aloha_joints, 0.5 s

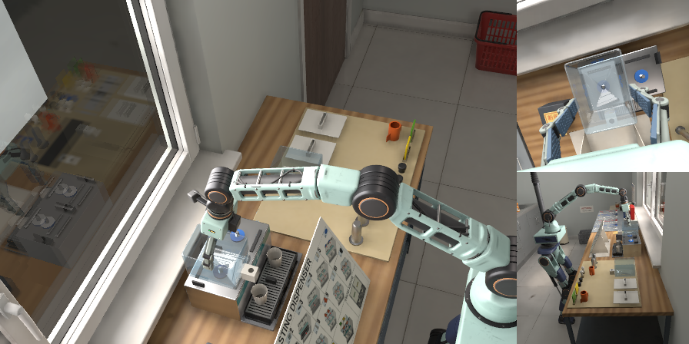R joints -5 54 4 49 -5 67 8, 735 74 254, 18 0 -98, 0 -100 0, 109. Torso joints 415. Base. Camera 204 842 1583, 30 -59 -75, -93 -36 -8
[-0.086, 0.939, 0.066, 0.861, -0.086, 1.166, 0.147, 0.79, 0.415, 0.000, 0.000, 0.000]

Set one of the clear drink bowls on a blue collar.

[-0.085, 0.941, 0.066, 0.878, -0.086, 1.147, 0.148, 0.72, 0.415, 0.000, 0.000, 0.000]
